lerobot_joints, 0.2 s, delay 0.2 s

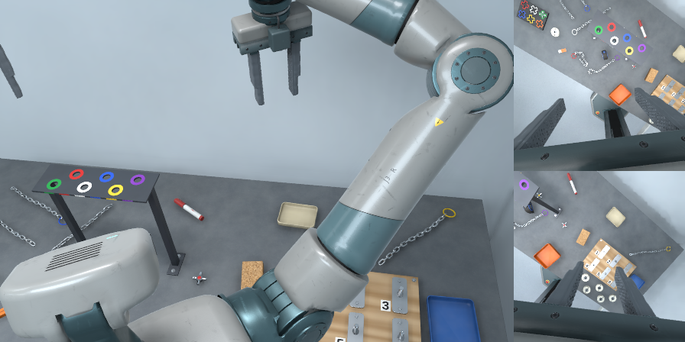R joints -1 129 34 102 133 -104 42, 404 -422 669, 7 -4 -100, -18 -98 3, 58. L joints 147 4 -129 50 -29 107 -145, 594 76 743, 0 0 -100, 0 -100 0, 128. Torso joints 763. Base. Camera -248 -67 1199, 65 -29 -70, -48 -87 -8
{"right_j1.pos": -1.1, "right_j2.pos": 129.3, "right_j3.pos": 34.2, "right_j4.pos": 102.2, "right_j5.pos": 133.2, "right_j6.pos": -103.9, "right_j7.pos": 41.6, "right_grip.pos": 45, "left_j1.pos": 146.5, "left_j2.pos": 3.9, "left_j3.pos": -129.5, "left_j4.pos": 49.9, "left_j5.pos": -29.0, "left_j6.pos": 107.5, "left_j7.pos": -145.1, "left_grip.pos": 100, "t1.pos": 763.3, "forward.pos": 0.0, "left.pos": 0.0, "turn_left.pos": 0.0}

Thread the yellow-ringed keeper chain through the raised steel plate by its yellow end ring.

{"right_j1.pos": 9.0, "right_j2.pos": 116.8, "right_j3.pos": 20.8, "right_j4.pos": 111.7, "right_j5.pos": 119.5, "right_j6.pos": -101.9, "right_j7.pos": 46.0, "right_grip.pos": 45, "left_j1.pos": 146.5, "left_j2.pos": 3.9, "left_j3.pos": -129.5, "left_j4.pos": 49.9, "left_j5.pos": -29.0, "left_j6.pos": 107.5, "left_j7.pos": -145.1, "left_grip.pos": 100, "t1.pos": 763.0, "forward.pos": 0.1, "left.pos": 0.1, "turn_left.pos": 0.0}
